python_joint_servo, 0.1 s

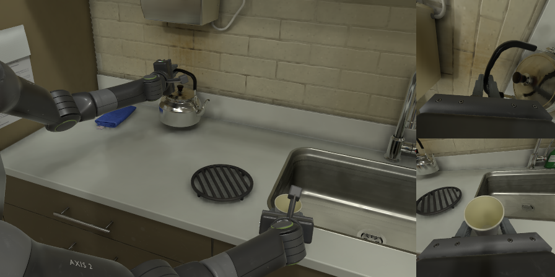R joints 43 -9 42 58 -41 109, 716 88 48, 52 75 -41, 82 -58 0, 55. L joints 27 47 56 137 35 2, 647 747 215, 61 79 -3, 8 -10 -99, 9. Torso joints 832. Camera 255 -524 661, 34 81 -48, 93 -37 2
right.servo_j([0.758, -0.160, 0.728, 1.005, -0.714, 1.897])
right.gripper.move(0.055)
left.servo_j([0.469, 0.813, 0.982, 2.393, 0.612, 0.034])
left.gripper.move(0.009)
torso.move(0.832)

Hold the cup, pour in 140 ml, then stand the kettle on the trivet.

right.servo_j([0.754, -0.159, 0.735, 1.003, -0.716, 1.899])
right.gripper.move(0.053)
left.servo_j([0.430, 0.811, 1.105, 2.469, 0.639, -0.032])
left.gripper.move(0.000)
